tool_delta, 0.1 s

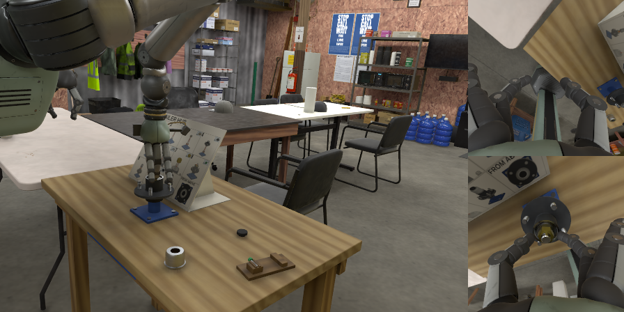R -202 328 975, -1 100 -1, 37 0 -93, 36, tips 0 -28 145, 23 101 131, 0 26 147, -23 102 129. L -540 225 1183, -1 100 -1, 99 0 -11, 47, tips 0 33 145, 23 -102 129, 0 -32 147, -23 -102 129. Base. Camera 459, 2 27 96, 100 -6 0

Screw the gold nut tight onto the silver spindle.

R501499500500501446501t500500500i500503497m500499500r500499500 L500500500500500500501t500500500i500500500m500500500r500500500 B500500500
